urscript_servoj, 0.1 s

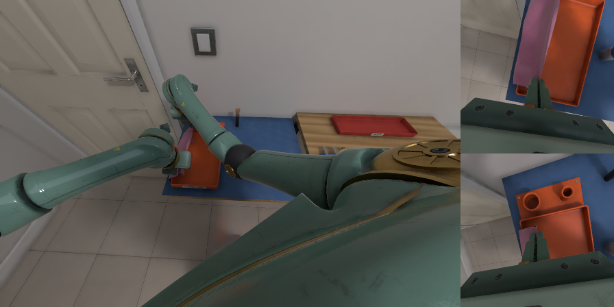R joints 53 -10 -5 65 126 119 2, 637 -159 96, 28 -13 -95, -57 -82 -5, 3. L joints 81 12 -95 99 80 -89 83, 469 -42 92, 33 -17 -93, -56 -83 -5, 2. Torso joints 331. Base. Camera 131 -39 558, 50 -31 -81, -53 -85 0
servoj([0.9225, -0.1817, -0.0958, 1.1318, 2.1980, 2.0761, 0.0409]) # right
rq_move(249) # right
servoj([1.4113, 0.2096, -1.6497, 1.7192, 1.3914, -1.5514, 1.4488]) # left
rq_move(250) # left
set_torso([0.331])
set_base([0.000, 0.000, 0.0000])

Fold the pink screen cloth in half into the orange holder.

servoj([0.8452, -0.1412, -0.1022, 1.2095, 2.1714, 2.1075, -0.0050]) # right
rq_move(242) # right
servoj([1.3568, 0.1563, -1.6593, 1.6925, 1.3386, -1.5124, 1.4668]) # left
rq_move(255) # left
set_base([0.000, 0.000, 0.0002])
